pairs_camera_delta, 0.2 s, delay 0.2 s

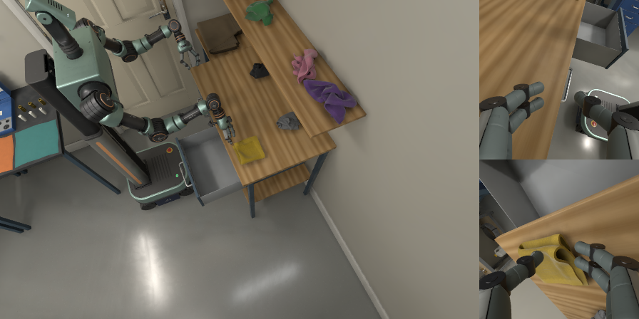R -46 -115 1492, 35 71 61, 7 -67 74, 41, tips 0 -29 145, 12 29 146, -12 28 147. L -287 -578 1684, 39 87 31, -82 48 -31, 40, tips 0 29 145, 12 -28 146, -12 -28 146. Base. Camera 2148, -6 -44 -90

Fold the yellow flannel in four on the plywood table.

R: position x=+22 y=-2 z=-16 rotation rx=+8.6 ry=+5.0 rz=+12.7 grip=+1 thumb thumb_x=+0 thumb_y=+0 thumb_z=+0 index index_x=+0 index_y=+0 index_z=+0 middle middle_x=+0 middle_y=+0 middle_z=+0 | L: position x=+0 y=+0 z=+0 rotation rx=+0.0 ry=-0.1 rz=+0.0 grip=+1 thumb thumb_x=+0 thumb_y=+0 thumb_z=+0 index index_x=+0 index_y=+0 index_z=+0 middle middle_x=+0 middle_y=+0 middle_z=+0 | base forward=+0 left=+0 turn_left=+0.0
